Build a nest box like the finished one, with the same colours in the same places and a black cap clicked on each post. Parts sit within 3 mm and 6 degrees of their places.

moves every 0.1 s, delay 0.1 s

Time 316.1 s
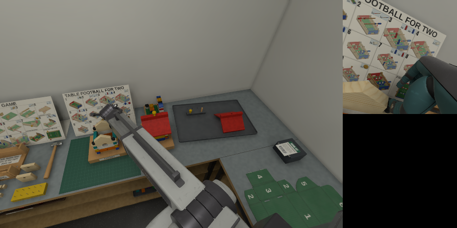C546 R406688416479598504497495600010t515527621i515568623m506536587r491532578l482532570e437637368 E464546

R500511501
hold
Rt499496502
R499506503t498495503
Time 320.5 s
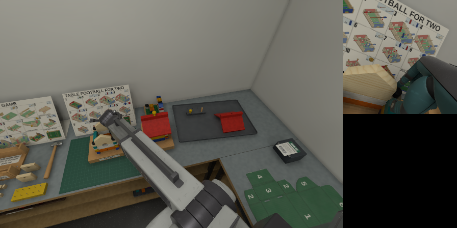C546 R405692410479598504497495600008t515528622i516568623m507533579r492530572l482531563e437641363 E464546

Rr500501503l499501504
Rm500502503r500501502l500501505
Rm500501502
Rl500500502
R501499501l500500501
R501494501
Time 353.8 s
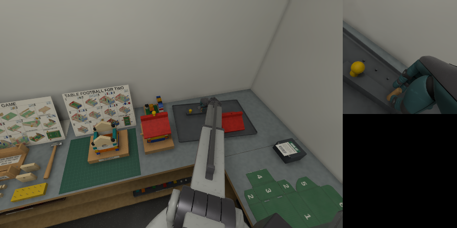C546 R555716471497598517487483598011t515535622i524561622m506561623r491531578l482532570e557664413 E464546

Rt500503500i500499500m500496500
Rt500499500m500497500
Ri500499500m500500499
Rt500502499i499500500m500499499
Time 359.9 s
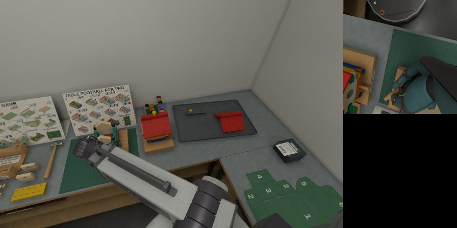C546 R424686370523535591506593463005t515537622i524559622m506557622r492530572l482531565e429638324 E464546

R478527480505485491500
R480528481505485491500
R482528484505485490500
R484528487505486490500
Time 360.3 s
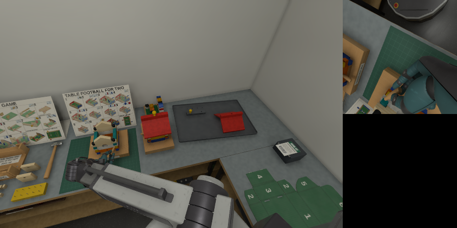C546 R414697360506524597526593475005t515537622i523559622m506557622r492530572l482531565e422653311 E464546

R486526493505486490500
R488523500505486491500
R491518509504488492500
R493512516504491493500
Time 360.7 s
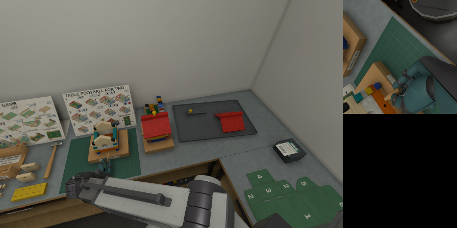C546 R408707357488516598544589491005t515537622i524559622m506557622r492530572l482531565e420665303 E464546

R495506517503494495500
R497502513501497498500
R499500507500499499500
hold
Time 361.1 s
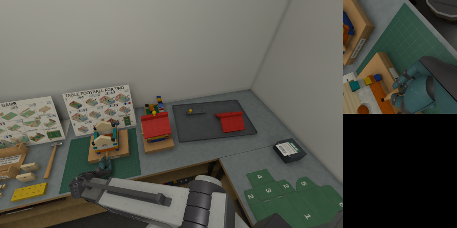C546 R403712363479512597551586500005t515537622i523559622m506557622r492530572l482531565e418672307 E464546

hold
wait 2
R501500502
R502500502
hold
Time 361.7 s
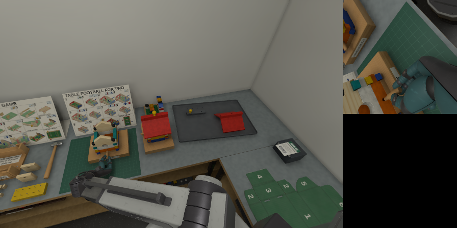C546 R405710363480513597552585500005t515537622i524559622m506557622r492530572l482531565e419670307 E464546

hold
hold
R499500503
R498501505501501500500
hold
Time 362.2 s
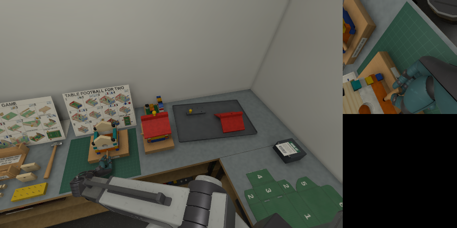C546 R405710364480512597552585500005t515537622i524559622m506557622r492530572l482531565e419670307 E464546

R500500503500501500500
R500500504
R499500504
R499500505
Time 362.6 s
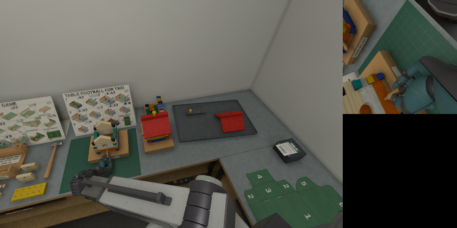C546 R405710365481512598552585500005t515537622i524559622m506557622r492530572l482531565e418671309 E464546

R499500505
hold
R500500502
hold
hold
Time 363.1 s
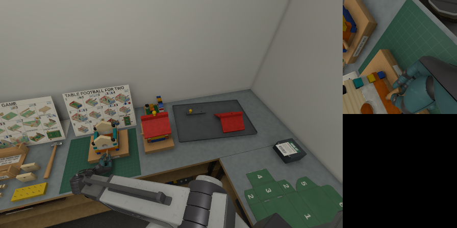C546 R403712366480512597552585500005t515537622i524559622m506557622r492530572l482531565e416673310 E464546

R500500504
R499500506
R499500506
R499501505
R500501504
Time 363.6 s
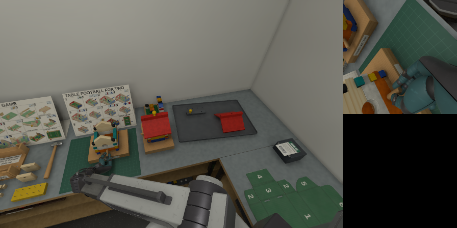C546 R402712368481512597552585500005t515537622i524559622m506557622r492530572l482531565e416673311 E464546

R500500503t500502499i500499500m500499499r500500499
Rt500501500i500499500m500499500
Rt500499500i500501500m500501500r499500500l499500500
Rr499500500l499500500
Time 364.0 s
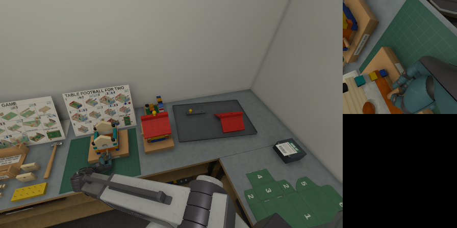C546 R404710369481512598552585500006t515537622i524559622m506557622r492530572l482531565e417671312 E464546

Rt500499500i500502500m500501500r500500499l501500500
Rt500499500m500502500r501500500l501500500
Rt500497500i500503500m500503500
Rt500492500i500508500m500508500r500500502l500500502
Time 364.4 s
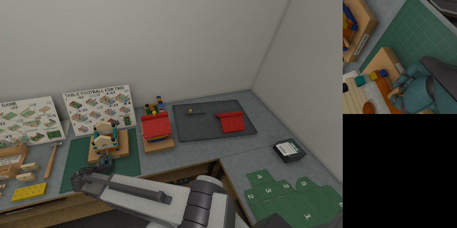C546 R402712369480512597552585500009t515536622i524561622m506558623r491530572l482531564e416673312 E464546

Rm500508500r500501503l500500504
Ri500506501
Ri500502501r500501503l500501503
Ri500500501l500501502
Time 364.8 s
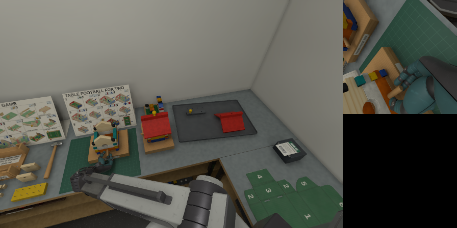C546 R402712369480512597552585500024t515529622i524569622m506566623r492531575l482531567e416673312 E464546

Ri500498500l500501502
Ri500498500l500501502
Rr500500501
hold
hold
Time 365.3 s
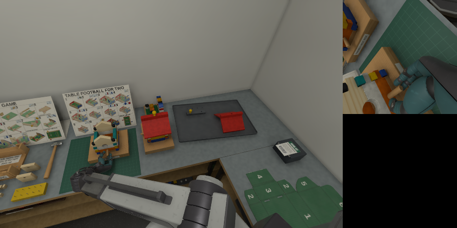C546 R402712369480512597552585500024t515528622i524567623m507567623r492531578l481532570e416673312 E464546

R502500495t500497500i500503500m500503501
R504500488t500495500i500505500m500505501
R506499481m500505500
R509496477500501501500
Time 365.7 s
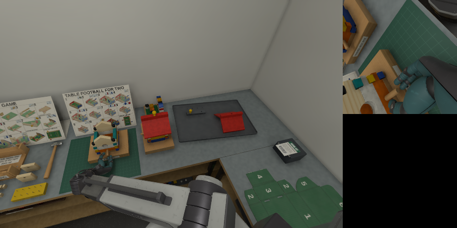C546 R403712365480512597552585500031t515525622i524571623m507570623r492531578l481532570e417673309 E464546

R511490484499504502500
R513483495497507504500
R517478505495512506500
R521474512495515507500
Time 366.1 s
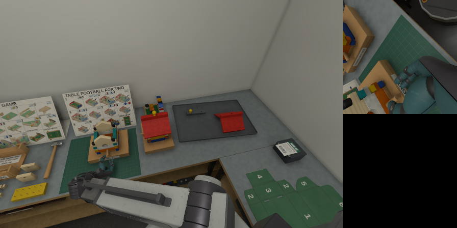C546 R411704359488514598548588493034t515523622i524572623m507572623r492531578l481532570e421666304 E464546

R525472517495516508500
R528472519495517508500
R530473521495517507500
R532474522496517507500
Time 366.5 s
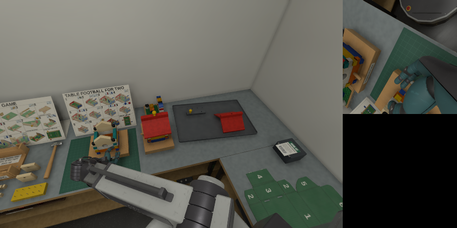C546 R421694366510522597533591476034t515523622i524572623m507573623r492531578l481532570e425653314 E464546

R534475522497517506500
R536477522497517506500
R538479522497518506500
R540480522498518506500
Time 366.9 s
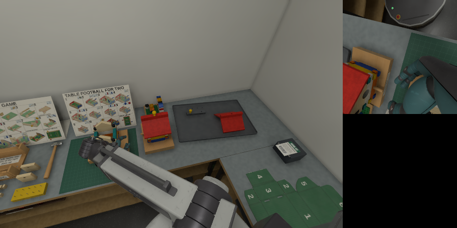C546 R437684375532530590516592464034t515523622i524572623m507573623r492531578l481532570e433641327 E464546

R541482522498518505500
R542484522499518505500
R542486521499518506500
R543487520500518506500
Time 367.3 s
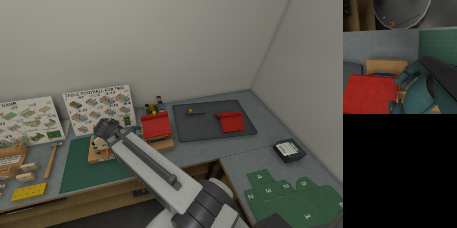C546 R456676384552536577496591459034t515523622i524572623m507573623r492531578l481532570e445631340 E464546

R545488520501518505500
R545489520501517505500
R545491519501517506500
R545493518502517506500
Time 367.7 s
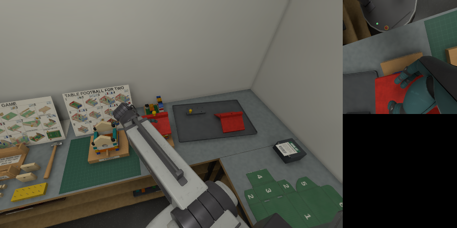C546 R477671392567542561477590463034t515523622i524572623m507573623r492531578l481532570e459625353 E464546

R545494518502518506500
R545495518502517506500
R545497518503517506500
R545498517504517507500
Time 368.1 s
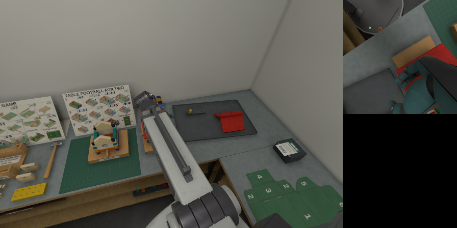C546 R497669399576548543459588474034t515523622i524572623m507573623r492531578l481532570e476621364 E464546

R544498516504516507500
R544499516504516507500
R544500516505516508500
R543501516505516508500
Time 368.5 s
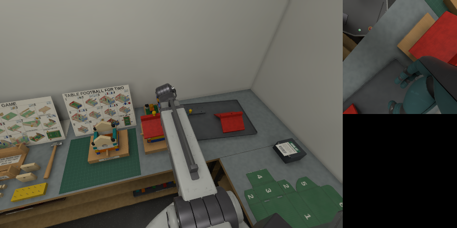C546 R517669405579556525444583492034t515523622i524572623m507573623r492531578l481532570e495618373 E464546

R542502515505516508500
R541503515505515508500
R541503515505515509500
R540504515505515509500
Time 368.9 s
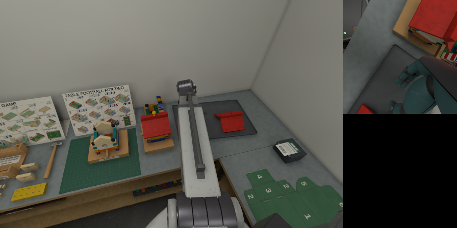C546 R536670411575565511434574513034t515523622i524572623m507573623r492531578l481532570e514617381 E464546

R539504515506515509500
R539505515506515509500
R538506515505514509500
R537507515505514510500
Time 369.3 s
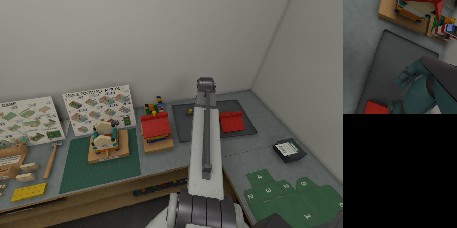C546 R554672418566575500430562535034t515523622i524572623m507573623r492531578l481532570e534617386 E464546

R536507515506515510500
R536508515506515510500
R534509515506514510500
R533509515506514509500
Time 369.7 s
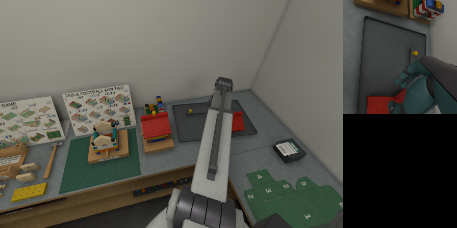C546 R569676424552585493431547555034t515523622i524572623m507573623r492531578l481532570e554619391 E464546

R532509516505514509500
R532510516505514510500
R530511516506515510500
R529512517506515510500
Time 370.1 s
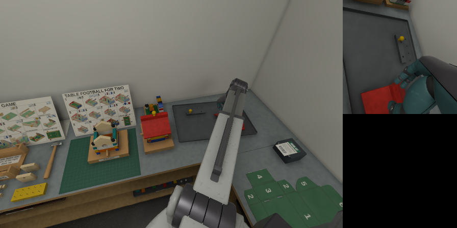C546 R584681431536593490439532573034t515523622i524572623m507573623r492531578l481532570e572623395 E464546

R527513517506514510500
R526513518506515509500
R524513518506515509500
R521515518506515509500
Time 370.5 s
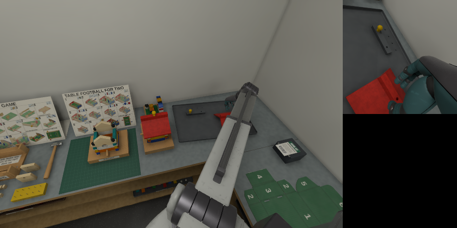C546 R595687438519598491454516587034t515523622i524572623m507573623r492531578l481532570e587630398 E464546

R518516517505515508500
R515516516505514508500
R511515513505513507500
R506513510505510505500
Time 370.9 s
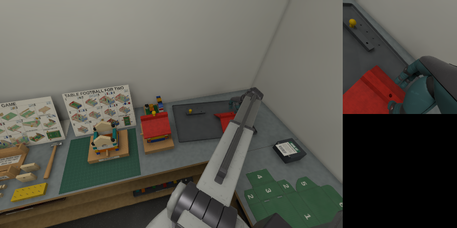C546 R603694446504600496474504596034t515523622i524572623m507573623r492531578l481532570e597639401 E464546

R502511506503506502500
R500508503501503501500
R499505501
hold
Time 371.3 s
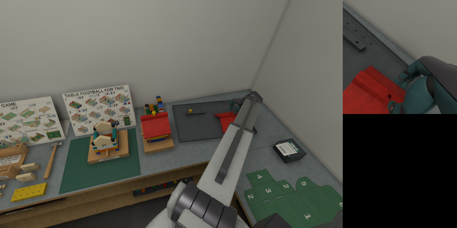C546 R604699448500600500482500598034t515523622i524572623m507573623r492531578l481532570e599644401 E464546

hold
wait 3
R498499500
hold
R498499500
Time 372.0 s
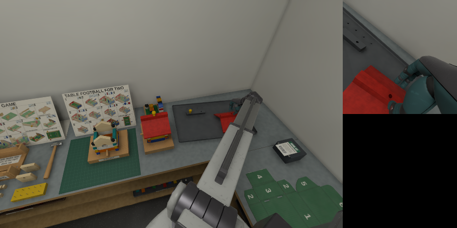C546 R604699448500600500482500598035t515523622i524572623m507573623r492531578l481532570e599645401 E464546

hold
hold
R499504499
R499510499
R499514499
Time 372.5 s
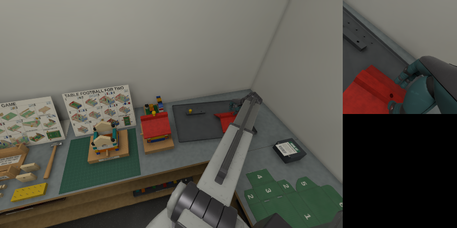C546 R604700448500600500482500598035t515523622i524572623m507573623r492531578l481532570e599645401 E464546

R499516500t500503500i500496500m500499500
R499513500t500507500i500492500m500495500
R499509500t500510500m500492500
R499505501t500506500i500492499m500489500
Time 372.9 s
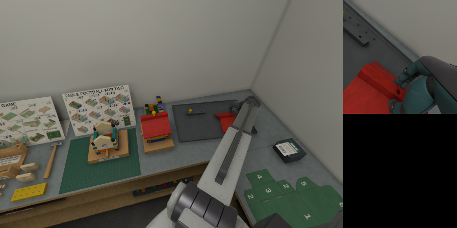C546 R604707447500600500482500598026t515527622i524567623m507570623r492531578l481532570e599651401 E464546

Rt500505500i500494499m500495500
Rt500500499m500495500
Rt501507498m500498499r500500499l501500500
Rt502518493i498492498m499493496r500499496l501499497
Rt503527488i498488497m499489494l502499496
R498498500t503527488i498487497m499488495r500499496
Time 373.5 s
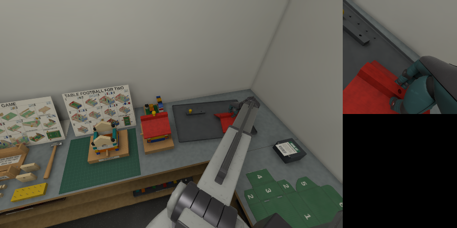C546 R604708448500600500482500598016t515531622i524562623m507563623r492531577l482532570e599652401 E464546

R498496500i498486496m499487495r500499496l502500496
R499493500r500499496l501499496
R499492500t504524490i498488497m499488495r500499496l501499496
R499494500t503522491i498489497m500490495r500499496l501499496
